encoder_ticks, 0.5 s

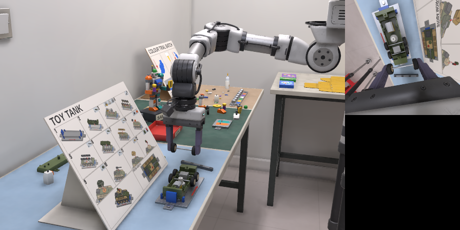R joints -1 99 -100 97 -82 79 7, 592 396 102, -1 0 -100, 100 -1 -1, 73. Torso joints 657. Base. Camera 254 1427 520, 33 -90 -28, -94 -34 1
2040,3172,913,3149,1117,2951,2125,73,657,0,0,2048

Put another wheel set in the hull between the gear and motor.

1890,3124,886,2994,1096,2940,2097,69,658,0,0,2048
